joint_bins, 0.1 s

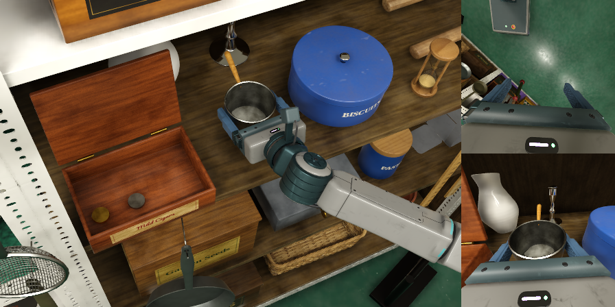R joints 10 37 88 155 47 64, 657 -649 72, 70 -67 -24, -69 -73 0, 93. L joints -17 144 122 132 -49 24, 452 378 280, 0 0 -100, 0 100 0, 110. Torso joints 874. Camera 505 -39 905, 15 -51 -85, -94 -35 5

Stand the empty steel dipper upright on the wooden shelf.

128 126 126 125 126 130 193 128 128 128 128 128 128 255 128
